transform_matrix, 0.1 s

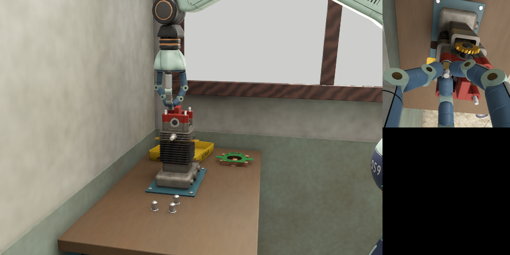R 606 -202 233, -1 -1 -100, -85 53 0, 8, tips 0 -12 146, 11 6 147, -9 5 145. Base. Camera 520 792 411, 2 -97 -25, -100 -3 1
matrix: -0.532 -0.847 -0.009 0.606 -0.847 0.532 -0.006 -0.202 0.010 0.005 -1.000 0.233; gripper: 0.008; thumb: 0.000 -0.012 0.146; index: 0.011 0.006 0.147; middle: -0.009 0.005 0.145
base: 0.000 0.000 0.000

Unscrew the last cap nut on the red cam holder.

matrix: -0.537 -0.844 -0.009 0.606 -0.844 0.537 -0.005 -0.202 0.009 0.005 -1.000 0.233; gripper: 0.009; thumb: 0.000 -0.015 0.146; index: 0.013 0.007 0.147; middle: -0.011 0.006 0.146
